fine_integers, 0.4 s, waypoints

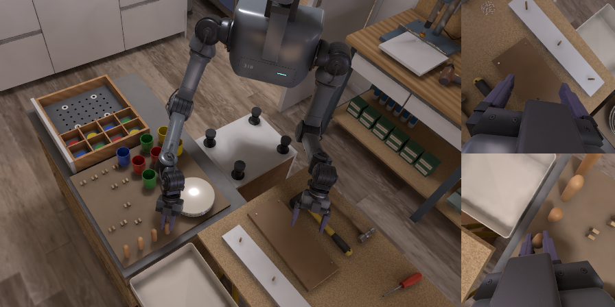R 629 -229 68, 42 2 -91, 3 -100 0, 21. L 559 280 215, 50 0 -87, 0 -100 1, 94. Camera 1307 22 1443, -63 -5 -78, -22 97 11
62877,-22907,6801,-30584,-448,-6748,2109,55876,28018,21523,30299,15,8114,9400

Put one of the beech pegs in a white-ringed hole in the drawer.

62862,-22897,7952,-30574,-445,-6749,12,55888,28016,21539,30301,17,8115,9400
